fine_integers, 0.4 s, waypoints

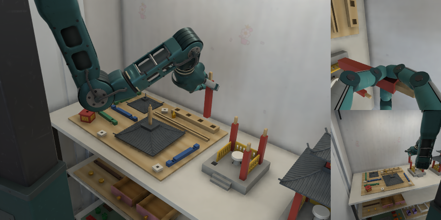R 445 -257 295, 79 -25 -56, 31 -63 71, 9, tips 0 -6 152, 6 3 153, -23 13 151. Base. Camera -465 -523 732, 79 36 -50, 42 -91 2
44547,-25708,29477,21963,8429,9795,908,0,-599,15199,562,324,15283,-2255,1302,15144,0,0,0

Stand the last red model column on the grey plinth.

39071,-30317,22652,21971,8432,9717,681,0,1137,14161,-1803,-1055,13455,-248,135,14069,-6,0,-4
